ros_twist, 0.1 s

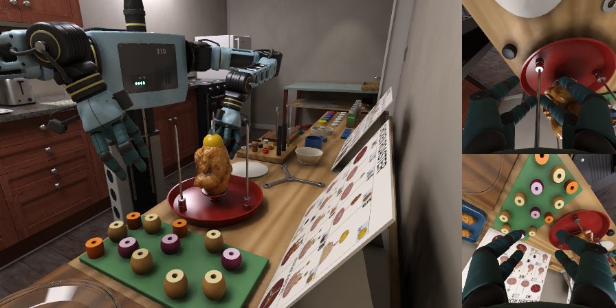R 464 -257 1014, 21 31 -93, -83 56 -1, 52, tips 18 -34 131, 19 34 131, -19 34 131, -19 -34 131. L 340 76 919, -2 -40 -91, 100 -4 0, 60, tips 18 38 131, 19 -38 132, -19 -10 131, -19 9 131. Base. Camera 929 -463 1197, -66 67 -34, 71 70 -2

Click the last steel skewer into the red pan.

right_twist: {linear: {x: 0.000, y: 0.000, z: 0.000}, angular: {x: 0.00, y: 0.00, z: 0.00}}
right_gripper: {position: 0.052}
right_thumb: {thumb_x: 0.000, thumb_y: 0.000, thumb_z: 0.000}
right_index: {index_x: 0.000, index_y: 0.000, index_z: 0.000}
right_middle: {middle_x: 0.000, middle_y: 0.000, middle_z: 0.000}
right_ring: {ring_x: 0.000, ring_y: 0.000, ring_z: 0.000}
left_twist: {linear: {x: 0.008, y: 0.002, z: -0.140}, angular: {x: 0.00, y: 0.00, z: 0.00}}
left_gripper: {position: 0.060}
left_thumb: {thumb_x: 0.000, thumb_y: 0.000, thumb_z: 0.000}
left_index: {index_x: 0.000, index_y: 0.000, index_z: 0.000}
left_middle: {middle_x: 0.000, middle_y: 0.000, middle_z: 0.000}
left_ring: {ring_x: 0.000, ring_y: 0.000, ring_z: 0.000}
cmd_vel: {linear: {x: 0.000, y: 0.000}, angular: {z: 0.00}}
